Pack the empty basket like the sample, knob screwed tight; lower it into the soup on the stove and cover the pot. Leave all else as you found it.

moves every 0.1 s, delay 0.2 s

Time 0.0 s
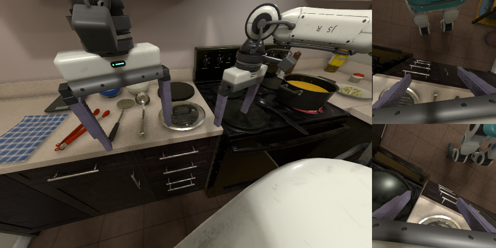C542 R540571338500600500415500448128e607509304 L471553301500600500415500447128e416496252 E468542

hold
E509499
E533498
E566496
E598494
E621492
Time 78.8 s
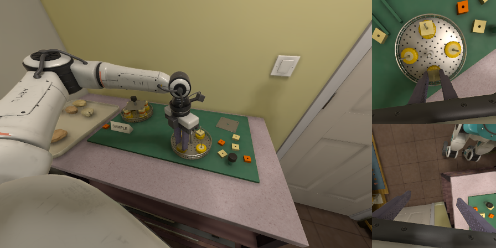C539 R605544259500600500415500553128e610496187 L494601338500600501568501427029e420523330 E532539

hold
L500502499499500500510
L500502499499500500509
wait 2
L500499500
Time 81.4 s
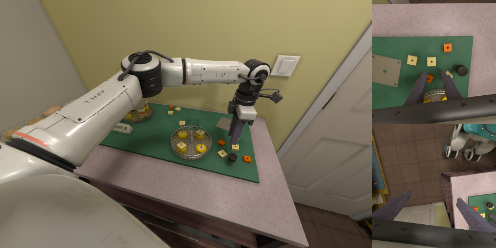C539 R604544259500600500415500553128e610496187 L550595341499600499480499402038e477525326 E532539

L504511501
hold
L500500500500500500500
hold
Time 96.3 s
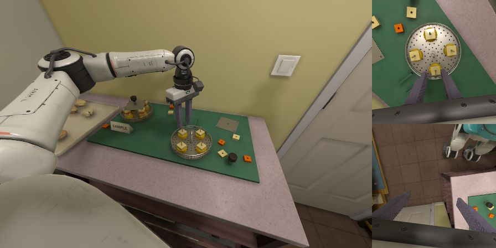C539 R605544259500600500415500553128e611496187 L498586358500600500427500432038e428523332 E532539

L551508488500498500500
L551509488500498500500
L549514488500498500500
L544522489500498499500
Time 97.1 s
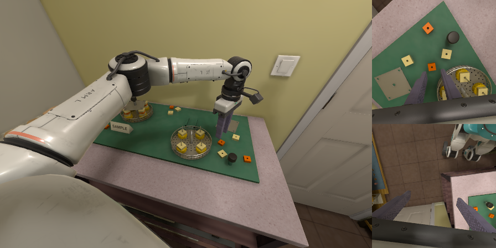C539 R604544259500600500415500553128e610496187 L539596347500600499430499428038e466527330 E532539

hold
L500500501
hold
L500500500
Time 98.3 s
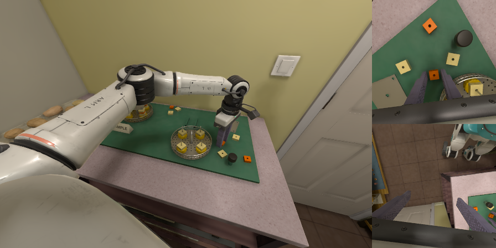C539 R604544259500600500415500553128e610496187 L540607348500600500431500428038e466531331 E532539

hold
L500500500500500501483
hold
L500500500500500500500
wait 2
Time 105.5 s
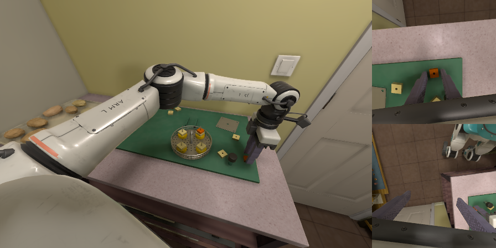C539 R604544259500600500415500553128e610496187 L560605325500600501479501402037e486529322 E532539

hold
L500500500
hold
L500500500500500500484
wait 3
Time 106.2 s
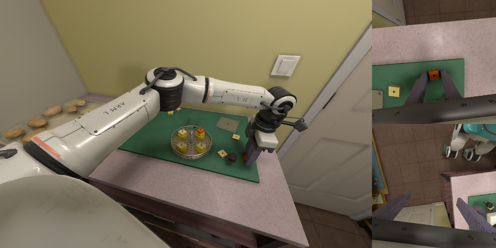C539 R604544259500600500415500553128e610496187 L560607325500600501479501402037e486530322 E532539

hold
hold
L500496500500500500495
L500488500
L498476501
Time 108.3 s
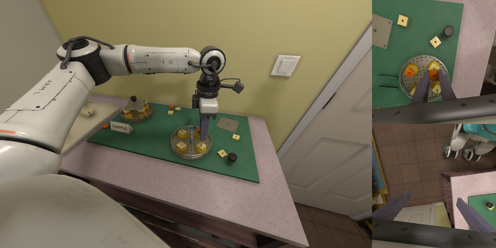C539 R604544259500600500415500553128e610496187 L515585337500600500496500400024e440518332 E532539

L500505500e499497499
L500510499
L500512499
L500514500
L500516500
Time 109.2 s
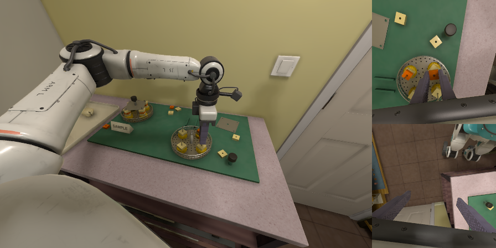C538 R605544259500600500415500553128e611496187 L515593338500600501496501400024e440521333 E532539

L500521499
L500510500
L500503500
L500502499
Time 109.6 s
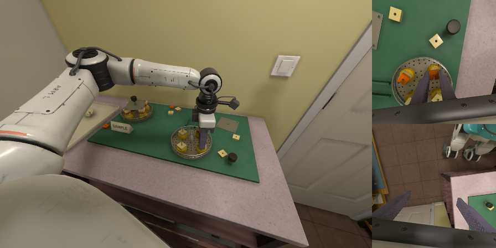C539 R605544259500600500415500553128e611496187 L515598338500600501496501400024e441523334 E532539

hold
hold
hold
L500502500500500500510
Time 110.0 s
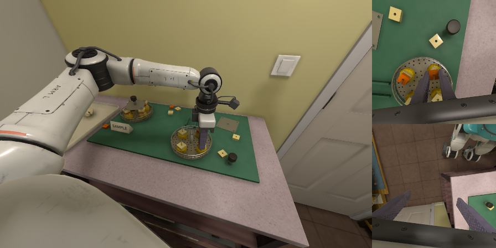C539 R604544259500600500415500553128e610496187 L515598337500600500496500400024e440522333 E532539

L500502500500500500509
hold
hold
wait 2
L500499500
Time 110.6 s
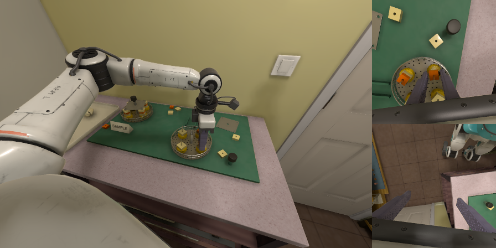C539 R604544259500600500415500553128e610496187 L515599337500600500496500400033e440523333 E532539

L500490500
L500479500
L499464503500499499500
L496456509501496499500
L491467521502490498500
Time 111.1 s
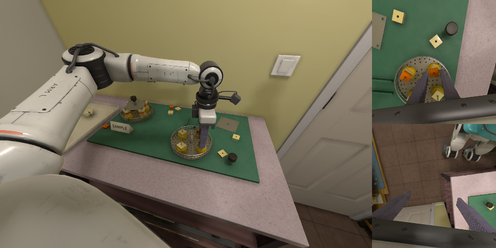C539 R604544259500600500415500553128e610496187 L514592337500600500496500400033e440521333 E532539

L487485532503485497500
L484500538504483496500
L484507538504482495500e482503498
L484509538504482495500
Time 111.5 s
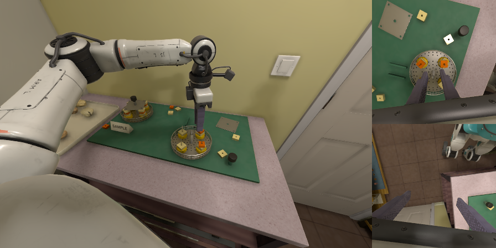C539 R604544259500600500415500553128e610496187 L509581350505600505517504401033e433517331 E532539

L485508538504483496500
L484509538504483496500
L484509539505482496500
L484509538505482496500
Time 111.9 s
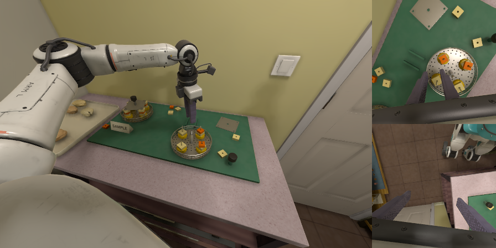C539 R604544259500600500415500553128e610496187 L503584367509599512543507410033e427520331 E532539

L484508538504482495500
L483508538504482495500
L483509538505483496500
L483508538505483496500
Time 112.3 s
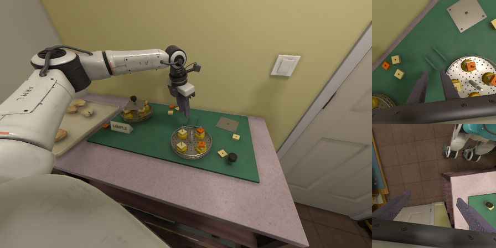C539 R604544259500600500415500553128e610496187 L496588384512597521567508426033e424523331 E532539

L483508538504482495500
L483509538504482495500e504503502
L484508539505482496500
L484507538505483496500
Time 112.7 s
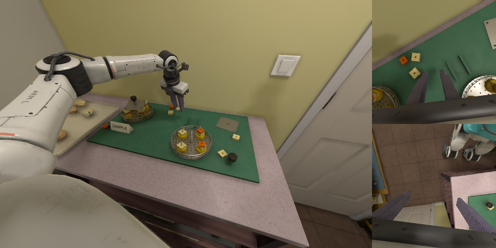C539 R604544259500600500415500553128e610496187 L488592401511595530585506447033e424526331 E532539

L483509538505483496500
L483508538505482496500
L483508537504483496500
L486506530504486496500
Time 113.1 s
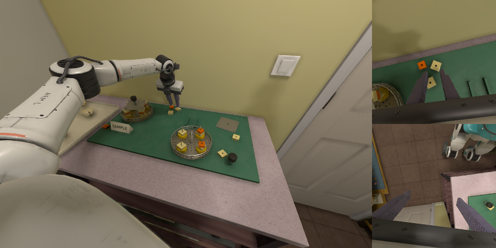C539 R604544259500600500415500553128e610496187 L481596418508592538596503472033e430529333 E532539

L491505521503490497500
L496502511502495499500
hold
hold
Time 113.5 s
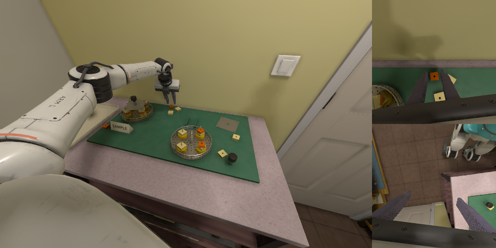C539 R604544259500600500415500553128e610496187 L476598428505590543599500488033e436532334 E532539

L500499500
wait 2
L500500500500500500504
hold
L500504501
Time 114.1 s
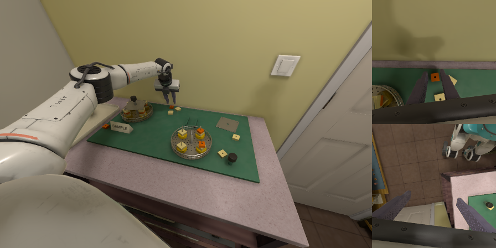C539 R604544259500600500415500553128e610496187 L476598428505590543599500488033e435532334 E532539

L501512502
L502517502500499500500
L501517501
L499512500
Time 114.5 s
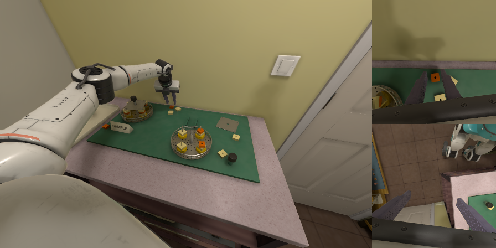C539 R604544259500600500415500553128e610496187 L477601429505590543599500488037e437534335 E532539

L499506500
hold
L500500500
hold
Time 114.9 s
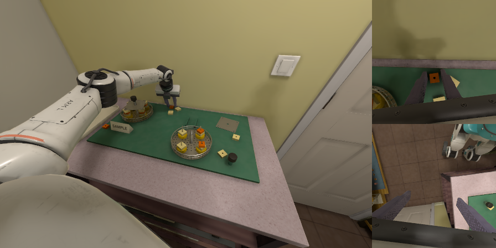C539 R604544259500600500415500553128e610496187 L476606429505590543599500489037e437536335 E532539

L500500500500500500484
hold
hold
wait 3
L501495498
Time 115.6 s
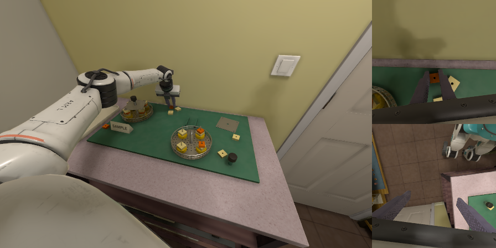C539 R604544259500600500415500553128e610496187 L476606429505590543599500489024e437536335 E532539

L501486496500500500495
L503480486
L509480470
L512482457500499500500
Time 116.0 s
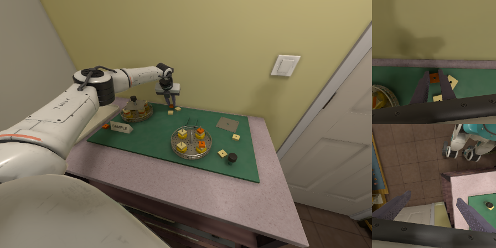C539 R604544259500600500415500553128e610496187 L477601426505590543599500489024e433532334 E532539

L513484452499498500500
L514486452499498500500
L514487452499498500500e485486493
L513487451
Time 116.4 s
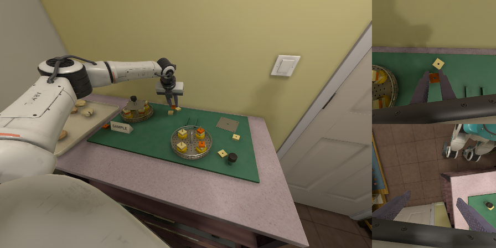C539 R604544259500600500415500553128e610496187 L483593406504590544600500491024e421526331 E532539

L514486451499499500500
L514486451498498500500
L514486452498498500500
L514486452499498500500
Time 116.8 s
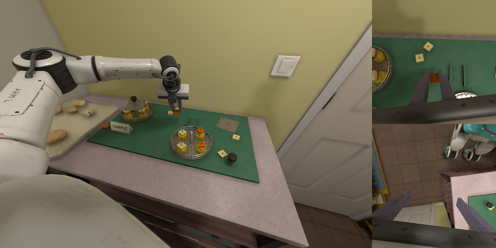C539 R604544259500600500415500553128e611496187 L489587385503590544600500493024e416522328 E532539

L514486452
L512493460499499501500e508489500
L508503475
L504508488499499500500
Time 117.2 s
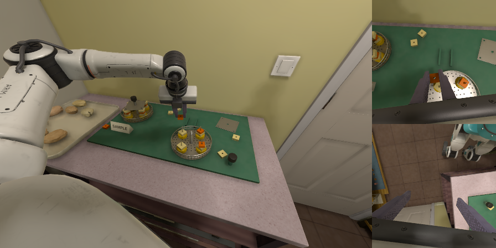C539 R605544259500600500415500553128e611496187 L494582365502590544600500495024e418517328 E532539

L501506495
hold
hold
hold
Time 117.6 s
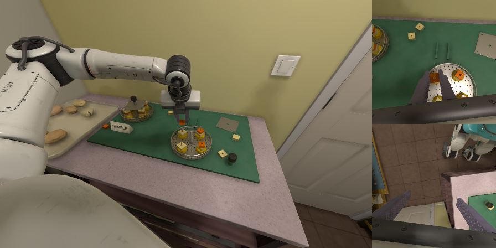C539 R604544259500600500415500553128e611496187 L495584361502590543600500496024e419517328 E532539

L500505501
L500510501
L500513501
L500514500
L500516500
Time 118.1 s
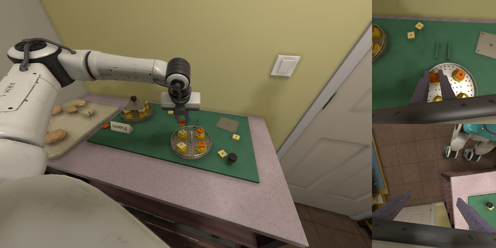C539 R604544259500600500415500553128e610496187 L495587362502590543600500496024e419519328 E532539

L500520500
L500527500
L500529500
L500525500
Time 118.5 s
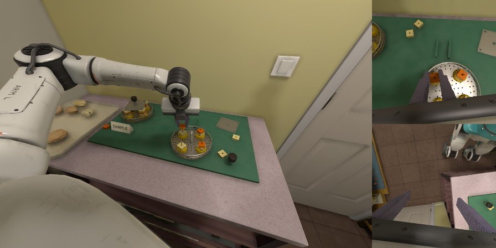C538 R605544259500600500415500553128e611497187 L495592362502590545600500496024e420521330 E532539

L500519500
L500509500
L500504500e500496499
L500503500e500496499
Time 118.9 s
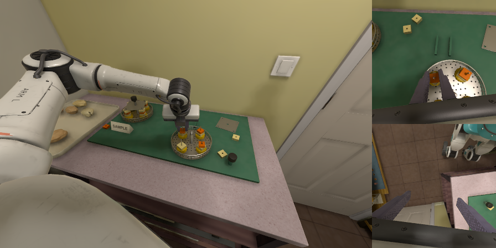C538 R605544259500600500415500553128e611497187 L495597362502590545600500496024e420523330 E532539

Le501500500
hold
hold
L500503500499500500510
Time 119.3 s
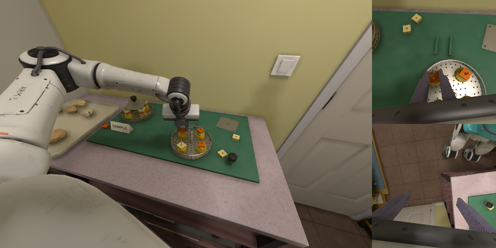C539 R605544259500600500415500553128e610496187 L495597362502590544600500496024e420522330 E532539

L500503500499500500506
hold
hold
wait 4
L501499500
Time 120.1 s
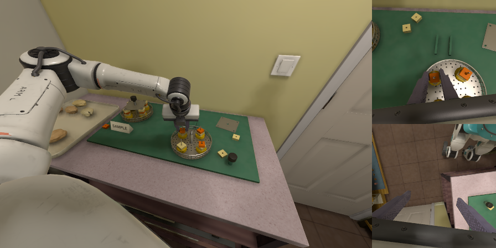C539 R604544259500600500415500553128e610496187 L495597362502590543600500496030e420522329 E532539

L501495500
L500488499
L499478497
L500472496
L500476497
